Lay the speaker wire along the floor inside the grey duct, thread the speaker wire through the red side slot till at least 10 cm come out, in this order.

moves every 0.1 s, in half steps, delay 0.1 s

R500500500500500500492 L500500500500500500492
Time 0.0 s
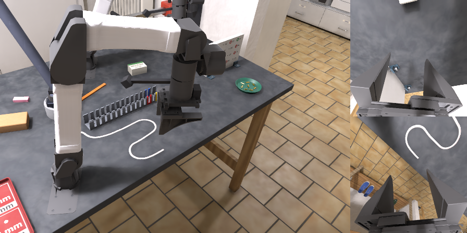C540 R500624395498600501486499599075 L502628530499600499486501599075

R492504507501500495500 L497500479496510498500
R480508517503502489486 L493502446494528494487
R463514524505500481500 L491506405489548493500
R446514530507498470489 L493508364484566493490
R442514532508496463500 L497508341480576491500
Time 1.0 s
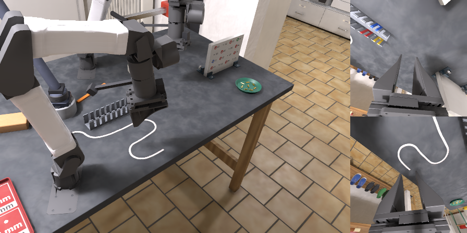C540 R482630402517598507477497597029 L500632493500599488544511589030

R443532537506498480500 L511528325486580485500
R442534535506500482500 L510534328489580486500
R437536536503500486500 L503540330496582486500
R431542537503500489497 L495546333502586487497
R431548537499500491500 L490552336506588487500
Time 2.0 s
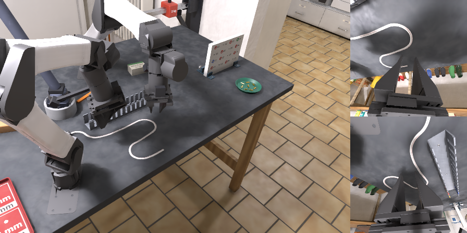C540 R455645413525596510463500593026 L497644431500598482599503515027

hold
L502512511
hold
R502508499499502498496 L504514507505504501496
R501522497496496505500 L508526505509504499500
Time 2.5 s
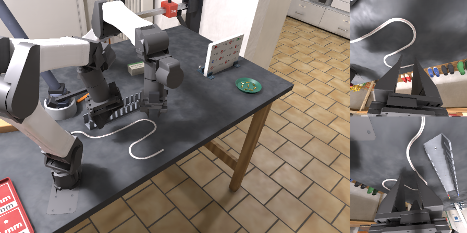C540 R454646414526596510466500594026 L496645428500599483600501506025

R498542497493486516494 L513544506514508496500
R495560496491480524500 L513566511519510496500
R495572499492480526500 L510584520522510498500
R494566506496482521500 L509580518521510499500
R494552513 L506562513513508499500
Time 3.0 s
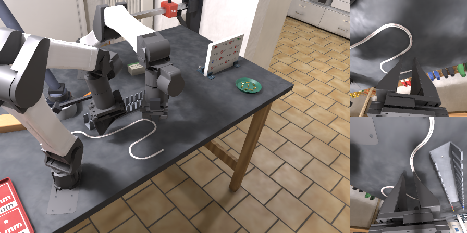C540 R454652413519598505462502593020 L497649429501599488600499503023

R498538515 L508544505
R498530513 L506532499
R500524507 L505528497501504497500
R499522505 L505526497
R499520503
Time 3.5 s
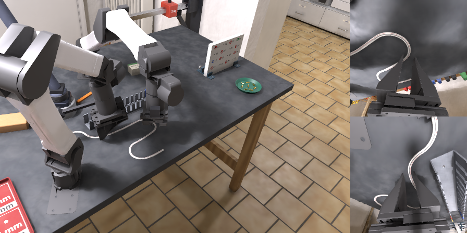C540 R454659414513599506457500590020 L498656430501600493600499501023

hold
hold
R498520501501500502480 L504510500502502499478
L503510501
hold
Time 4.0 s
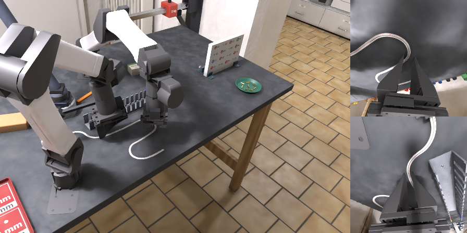C540 R453659415513599507457499590014 L498657430501600492600499501021

hold
hold
hold
L501510502502502499518
hold
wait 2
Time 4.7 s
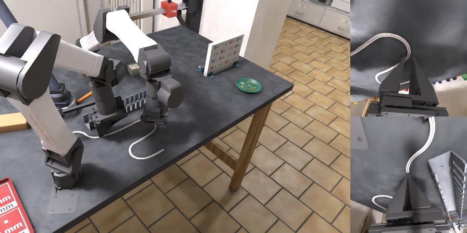C540 R453659415513599508457498590001 L498658430501600492600499501018

L501510502
L498514501
L497518502
L497520502
L498518501
hold
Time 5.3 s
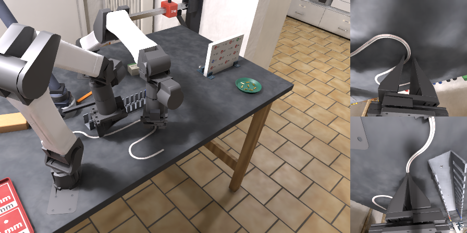C540 R453659415513599508457498590001 L498659430501600492600499501018

hold
hold
L498518501503502501482
hold
L500518500
hold
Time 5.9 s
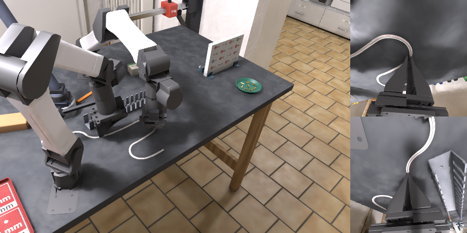C540 R453659415513599508457498590001 L497659430500600493600500501002

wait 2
R501498497502502499500 L505500504504504495500
R498476501508502498500 L504482511506504494500
R490446506515506498500 L500456528510504494500
R479418512518508499500 L500432547516502492500
R476412514512506497500 L497410560515490493500
R474420518501500495500 L495392566506476491500
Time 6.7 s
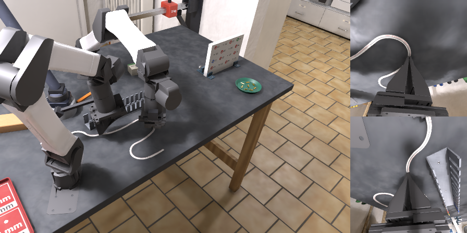C540 R453655416514598513458494590001 L496658433500600497600500500002

R466438525492486495500 L495388566497462488500
R459454532486474492500 L492398572493450488500
R461470552487458489500 L480430582496442498500
R468484566490448487500 L468464587501444506500
R488504561493450488500 L473492587501460509500
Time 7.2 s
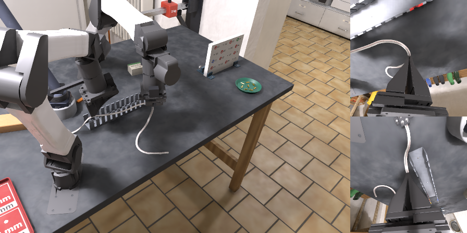C540 R446643423515598516447495585001 L494643444503600499599497517002

R506524548492458491500 L484508582500480507500
R517536532493468492500 L498512567497494502500
R521538523494478494500 L511508545
R515528517498484497500 L517500520
L516496504
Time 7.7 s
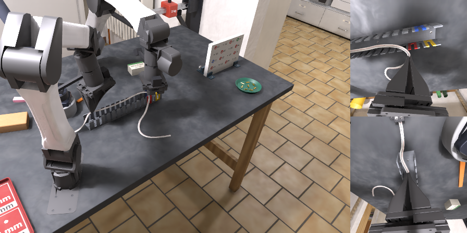C540 R445646430516598513429502571000 L490645460496600504594503533002

hold
hold
hold
hold
R504512500501512502500 L507490500
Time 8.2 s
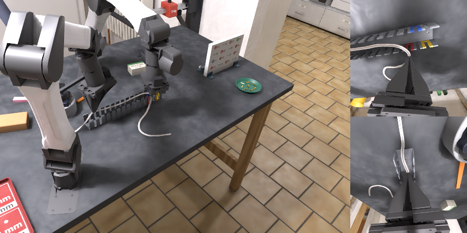C540 R446647432516598514426502568000 L491646460498600502595501531002

R504516502503522505500 L509494499
R505528501504526507500 L509500499
R505538501502524508500 L508508502497502499500
R505548501501514506500 L508514502
R505552501501502506500 L507520503501500502500
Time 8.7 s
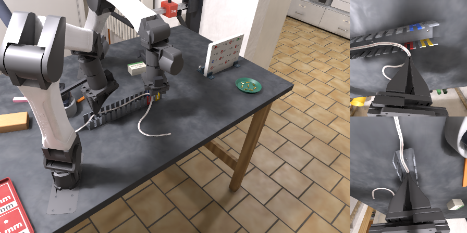C540 R447650432516598514433500574000 L492647460499600501595501531002

R504550502 L507522503
R501544502500496504510 L505522504502500503500
R499532503500494504509
hold
hold
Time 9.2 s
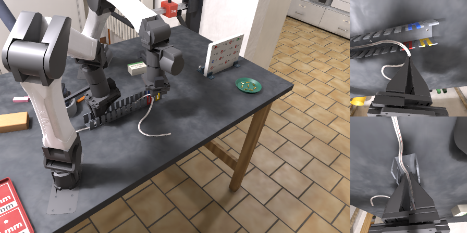C540 R448657432515598514433500575009 L492647460499600500595501531002

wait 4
L500518504
hold
hold
R501496497 L500520504
R501480497 L499522503
R503460498501500502500 L497520502501500502500
R504440500503500501500 L494520501500498500500
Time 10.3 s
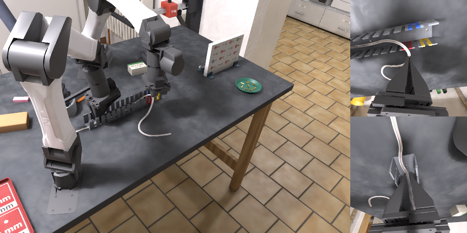C540 R448657432514598514432499574009 L493647460499600500595501531002

R504420502505502501500 L492528502501498502500
R502412499 L494534501501498502500
R496410489504502502500 L497536499501498502500
R492416475499502503500 L499542498501498502500
R491422459 L501546495501496502500
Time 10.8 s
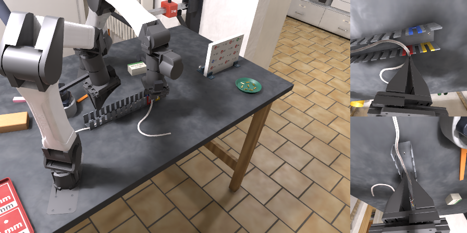C540 R448644434515597518433496574009 L492651460499600501595501531001

R494428448495500503500 L504548491501494502500
R496444435492498502500 L509548483501494502500
R500462427490498503500 L511542479500496500500
R505476427489498504500 L510534478
R507488435 L510524478
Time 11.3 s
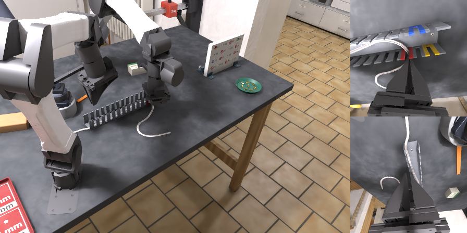C540 R448634426515597517433497574009 L492657459498600501595501533001

R504496449 L510514478
L508510479496498498500
R496504474
hold
L505510485497498499512
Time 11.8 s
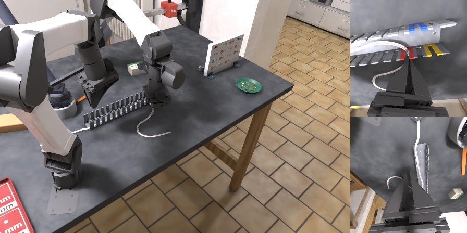C540 R449633420514598515433499574009 L493658458498600501594501533001

hold
hold
R497504488497500502500
R497502488497500502508 L503506489
R499498491498500501500 L498488492500500500500
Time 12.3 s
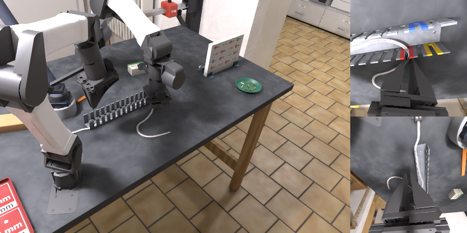C540 R449633420514598515432499574009 L493658457499600501594501534013

R506492494499500503522 L495462499
R516490492498500504500 L496426509500502500503
R530486489495500508518 L501392521502506499512
R545482482492498510500 L503370540
R560480475489496513512 L503362563500506500514
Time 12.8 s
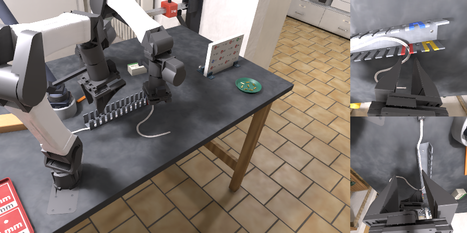C540 R452632418513598513434499575055 L493652458497600502594502533025

R569482468489494516500 L498376597501504502500
R575484462487492517507 L497400626505502504517
R571486459488488519500 L499426641505504504500
R568488461490486518500 L501448644503506505511
R556488466491486517500 L507466631501508502500
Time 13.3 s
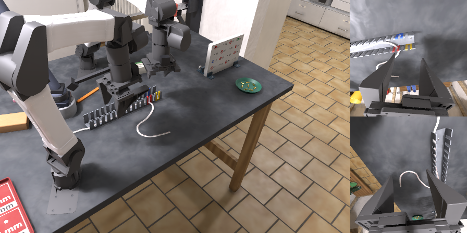C540 R467630413506600506437499578074 L495634475499600501594501534066

R543490471492486514500 L517480609498508497500
R528490481496488512500 L514488573
hold
hold
hold
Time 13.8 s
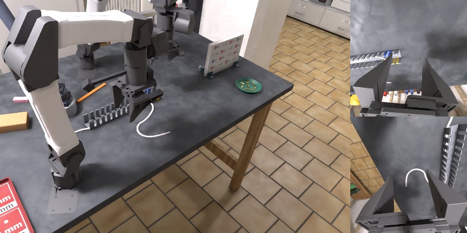C540 R474629409500600502434499575074 L497631492497600501594502534067

hold
hold
R502496503
hold
hold
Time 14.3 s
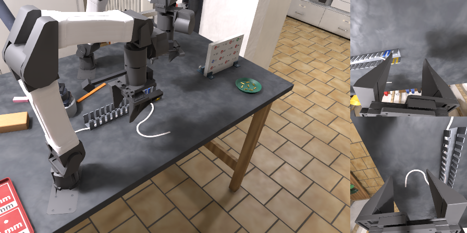C540 R474629408499600501433498574074 L497631492498600501595501532067

hold
hold
hold
hold
hold
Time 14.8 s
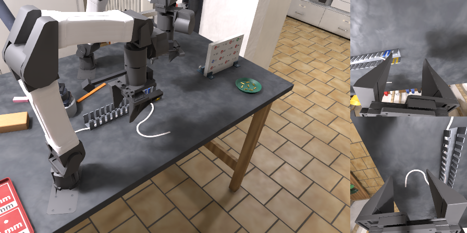C540 R474629408499600501433498574074 L497631492498600501595501532067

done
